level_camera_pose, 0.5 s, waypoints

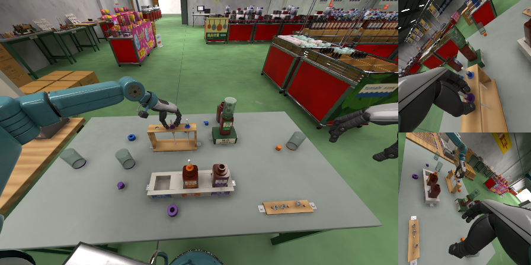R 379 247 206, 0 100 0, -68 0 73, 68, tips 15 5 124, 23 88 126, 6 88 125. L -124 396 451, 0 100 0, -84 0 -55, 26, tips 15 -26 125, 24 -67 125, 6 -67 126. Base. Head 12 45. Camera 1340, 0 70 71, 100 0 0
R595562301500600500432500573068t500500500i500500500m500500500 L469599363500600500416500445026t500500500i500500500m500500500 B500500500 E500500

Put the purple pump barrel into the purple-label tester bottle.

L469599363500600500416500445008t500490500i500508501m500510500
